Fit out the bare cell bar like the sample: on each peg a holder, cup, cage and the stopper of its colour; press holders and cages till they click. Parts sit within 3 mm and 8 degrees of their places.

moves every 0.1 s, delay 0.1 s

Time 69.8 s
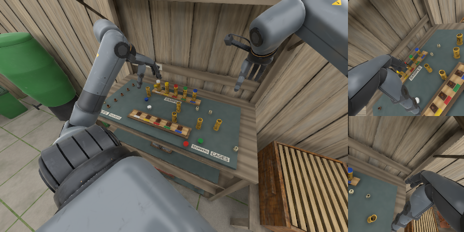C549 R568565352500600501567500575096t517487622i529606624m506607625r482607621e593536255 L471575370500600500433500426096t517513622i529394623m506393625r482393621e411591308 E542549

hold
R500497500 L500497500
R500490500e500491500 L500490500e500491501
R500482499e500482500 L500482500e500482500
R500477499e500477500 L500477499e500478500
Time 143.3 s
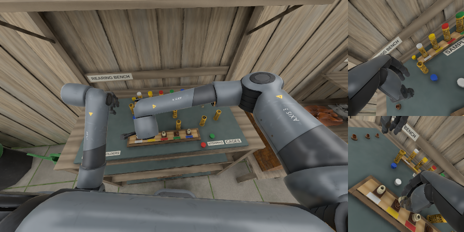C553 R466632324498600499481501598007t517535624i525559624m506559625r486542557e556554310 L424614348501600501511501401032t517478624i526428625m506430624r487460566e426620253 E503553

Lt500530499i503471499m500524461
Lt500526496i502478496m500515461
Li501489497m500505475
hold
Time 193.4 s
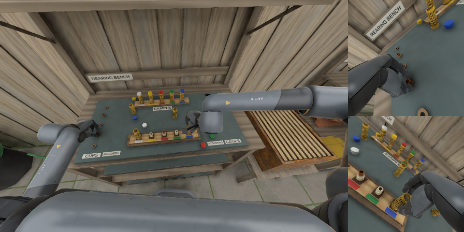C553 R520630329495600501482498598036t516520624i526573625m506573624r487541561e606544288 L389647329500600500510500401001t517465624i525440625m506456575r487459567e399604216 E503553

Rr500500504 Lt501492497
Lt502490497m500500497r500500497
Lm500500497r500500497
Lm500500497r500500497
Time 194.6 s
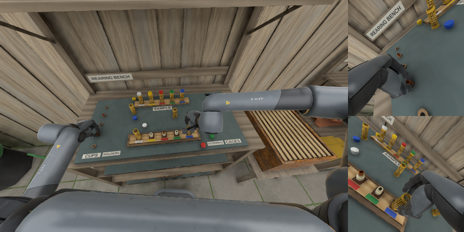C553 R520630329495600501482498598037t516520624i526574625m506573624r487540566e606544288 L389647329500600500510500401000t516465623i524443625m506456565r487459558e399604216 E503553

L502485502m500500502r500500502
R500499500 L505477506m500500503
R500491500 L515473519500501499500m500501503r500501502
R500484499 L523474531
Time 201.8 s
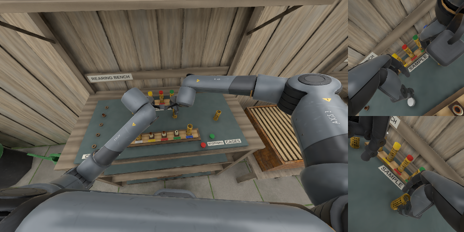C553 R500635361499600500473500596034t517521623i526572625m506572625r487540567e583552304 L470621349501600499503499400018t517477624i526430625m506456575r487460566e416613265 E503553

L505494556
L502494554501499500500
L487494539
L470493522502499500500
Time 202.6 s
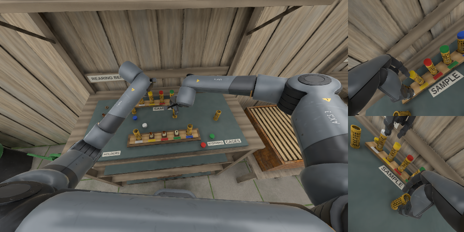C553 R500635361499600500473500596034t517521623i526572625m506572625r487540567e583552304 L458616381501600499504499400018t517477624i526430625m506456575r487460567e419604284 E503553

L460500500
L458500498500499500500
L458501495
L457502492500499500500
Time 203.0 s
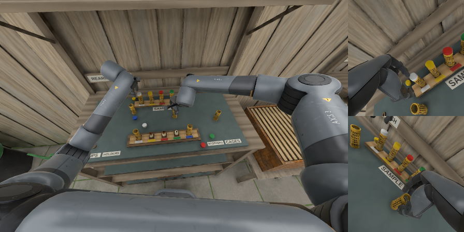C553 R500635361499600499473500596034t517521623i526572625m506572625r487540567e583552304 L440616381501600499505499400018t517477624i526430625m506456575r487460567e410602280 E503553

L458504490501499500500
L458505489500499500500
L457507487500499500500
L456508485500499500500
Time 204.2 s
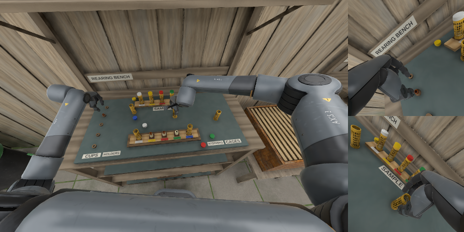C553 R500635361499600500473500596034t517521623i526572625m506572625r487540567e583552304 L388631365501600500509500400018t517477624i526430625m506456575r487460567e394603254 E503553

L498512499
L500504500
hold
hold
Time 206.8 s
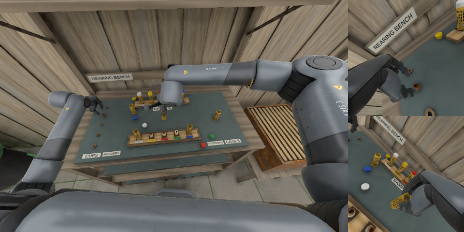C553 R484615343499600500473500596019t517528623i525564624m506564625r487541559e576542307 L386637364501600500509500400018t517477624i526430625m506456575r487460567e395603252 E503553

R470497466
R475499471
R481500478
R487499486
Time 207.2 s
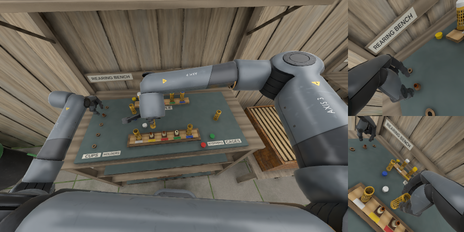C553 R471614328499600500473500596019t517528623i525564624m506564625r487542557e565541310 L386637364501600500509500400018t517477624i526430625m506456575r487460567e395603252 E503553

R494500493
hold
hold
hold
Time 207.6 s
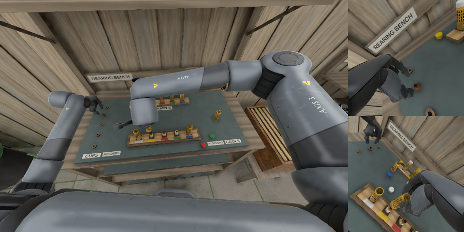C553 R467614324499600500473500596019t517528623i525564624m506564625r487542557e561541310 L386637364501600500509500400018t517477624i526430625m506456575r487460567e395603252 E503553

R501501498501499498500
R502504496503499497500
R501514497
R500523499501500499500
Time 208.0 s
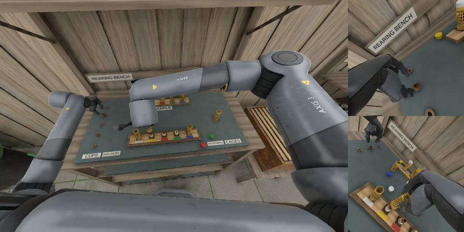C553 R467614324501600502472499596019t517528623i525564624m506564625r487542557e560541310 L386637364501600500509500400018t517477624i526430625m506456575r487460567e395603252 E503553

R500523500
R501518500
R500514500
R500513500
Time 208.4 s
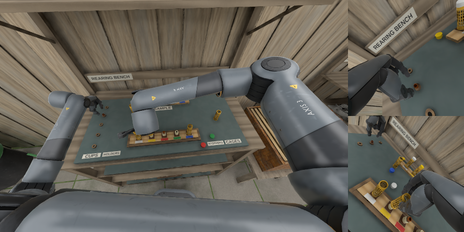C553 R468623323502600502472498596019t517528623i525564624m506564625r487542557e558545310 L386637364501600500509500400018t517477624i526430625m506456575r487460567e395603252 E503553

R501511500
R501510500
R501511499
R500509500
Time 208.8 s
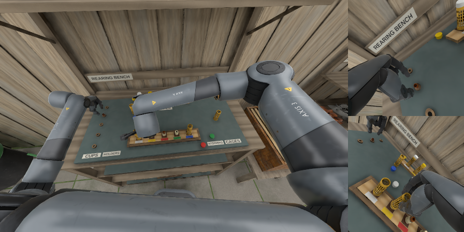C553 R468628324502600502472498596019t517528623i525564624m506563624r487542557e557547311 L386637364501600500509500400018t517477624i526430625m506456575r487460567e395603252 E503553

hold
hold
hold
R500500500
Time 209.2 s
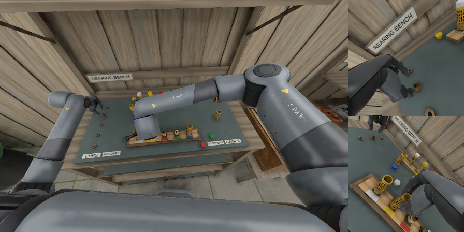C553 R468630323502600502472498596019t517528623i525564624m506563624r487542557e556549310 L386637364501600500509500400018t517477624i526430625m506456575r487460567e395603252 E503553

Rt500506499i500497500m500496499r500501500
R500500500500501500500t500502500i500499500m500499500r500501500
Rt500499500i500501500m500501500r500499500
R500500500500501500500t500499500m500501500r500499500
R500498500t500498500i500502500m500502500
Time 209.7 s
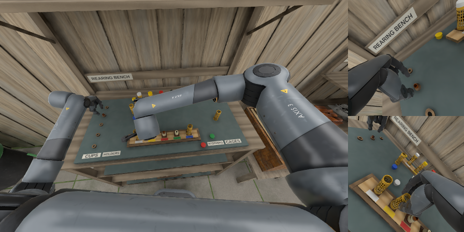C553 R468630323502600502473498596021t517527624i525564624m506564625r486543557e556549310 L386637364501600500509500400018t517477624i526430625m506456575r487460567e395603252 E503553

R500491500t500498500i500503500m500503500
R501484499t500495500i501506500m500507500r500500502
R502483494499500500500t500494500i501507500m500508500r500499505
R503486489499500501500r500498506
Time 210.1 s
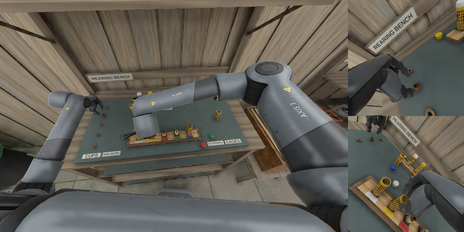C553 R468627323502600502474498596027t517524624i525568624m506568625r487542557e557547310 L386637364501600500509500400018t517477624i526430625m506456575r487460567e395603252 E503553

R504494486498500502500r500499506
R505500485498500503500r500500505
R503505490
R502507497r500500502
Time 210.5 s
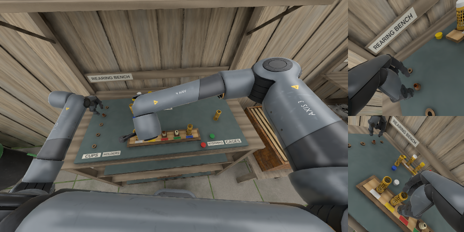C553 R469623318499600500474500596037t517520624i526573624m506574625r487540565e559545310 L386637364501600500509500400018t517477624i526430625m506456575r487460567e395603252 E503553

R501510500500498500500
R501512500500496500500
R502515499499493499500i500501501
R503518500498493499500i500502501
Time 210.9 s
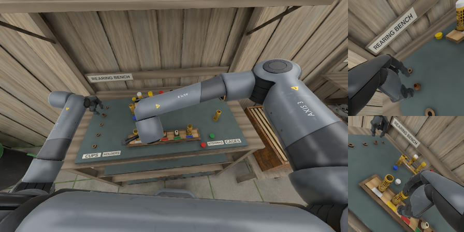C553 R469625318498600501471498596036t517520624i526572624m506572623r487540566e560546311 L386637364501600500509500400018t517477624i526430625m506456575r487460567e395604252 E503553

R503518501498501498500i500503501m500504502
R501516499497508498500i500504502m500506503
R500507499496507498500
R500498500i500504502m500506503
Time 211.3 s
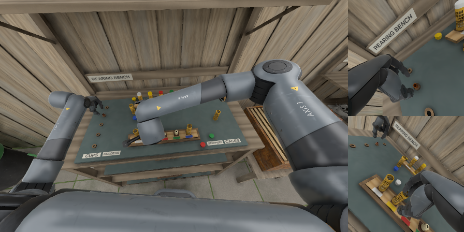C553 R468626318497600503471496596035t517520624i526572624m506572623r487540566e559547311 L385637364501600500509500400018t517477624i526430625m506456575r487460567e394604253 E503553

R499491504497499498500i500504501
R495485510498497499500
R488486520499493499500i500499499m500498499
R482491531499490500500e496501501
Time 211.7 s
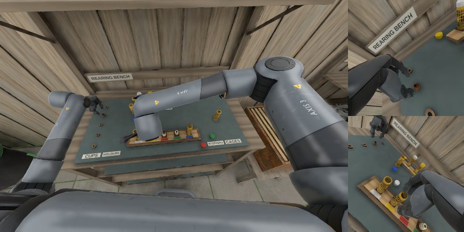C553 R468622319499600500472500596040t517520624i526576626m506577626r487540566e560544310 L386637364501600500509500400018t517477624i526430625m506456575r487460567e395603252 E503553

R478499538500489500500m500497499e492507501
R478507540500489500500i500499500
R480516536500490500500
R484521529500491501500
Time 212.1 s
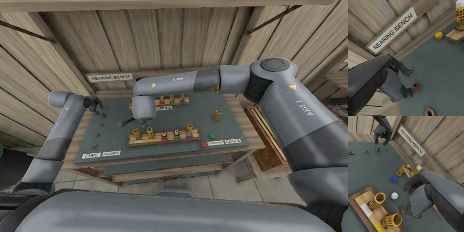C553 R460621334500600499457501590038t517520624i526574625m506574625r487540566e556546310 L386637364501600500509500400018t517477624i526430625m506456575r487460567e395603252 E503553

R491526516500494501500
R497528506501497501500
R500525501
R501518500
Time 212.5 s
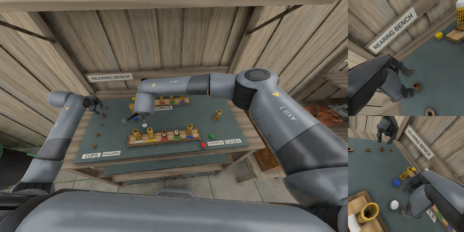C553 R455631342499600499449501586038t517520624i526574625m506574625r487540567e552553310 L386636364501600500509500400018t517477624i526430625m506456575r487460567e395603252 E503553

R500510499500500500500
hold
hold
hold
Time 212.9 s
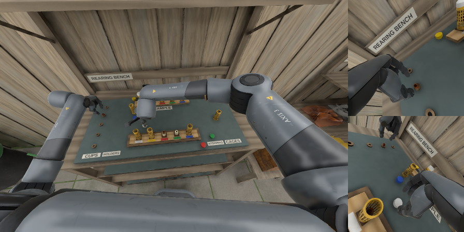C553 R455636342499600499449500586038t517520624i526574625m506574625r487540567e551555310 L386637364501600500509500400018t517477624i526430625m506456575r487460567e395603252 E503553

R500508500t500503500i500498500m500498500
R500516500t501507499i500497499m500496499r500500498
R500518500t500502500i500499500m500499500r500500501
R500516500t500499500r500500501
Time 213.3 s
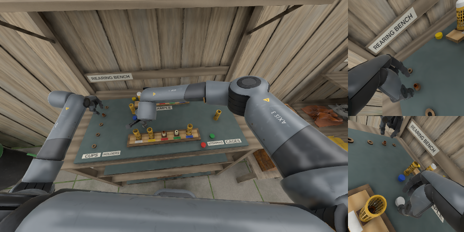C553 R455641342499600499449500586031t517524623i526571624m506571624r487540566e550557310 L386636364501600500509500400018t517477624i526430625m506456575r487460567e395603252 E503553

R500513500r500500501
R500509500
R500504500
hold
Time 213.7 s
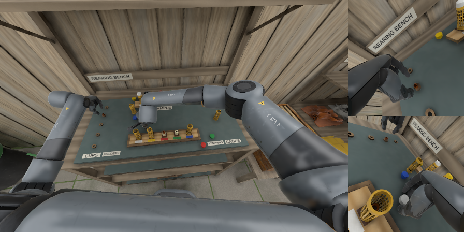C553 R455646342499600499449500586034t517521624i526572625m506572625r487540567e549560309 L386637364501600500509500400018t517477624i526430625m506456575r487460567e395603252 E503553

hold
Rt500503500i500497500m500497500
Rt500505500i500495500m500495500
Rt500505500i500495500m500495500
Rt500504500i499495500m500495500
Rt500504500i499495500m500495500
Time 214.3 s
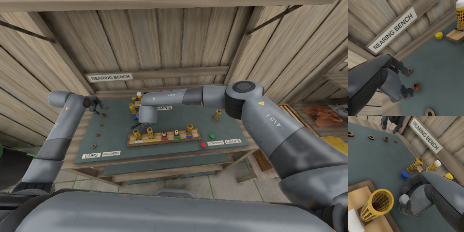C553 R455646342499600499449500586026t517525624i525568625m506568625r487540567e549560309 L386637364501600500509500400018t517477624i526430625m506456575r487460567e395603252 E503553

Rt500504500i499495500m500495500
Rt500500499i500499500m500499500
Rt500504499i500498499m500498499r500500499
Rt501509498i500496499m500497498r500500497
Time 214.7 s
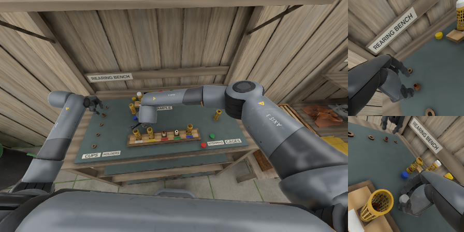C553 R455645342499600499449500586021t517526624i525564625m506564625r487540567e549560309 L386637364501600500509500400018t517477624i526430625m506456575r487460567e395603252 E503553

Rt501510498i500496499m500496498
R501499500t501510498i500495499m500495498r500500497
R500492500r500500497
R500482500r500500497
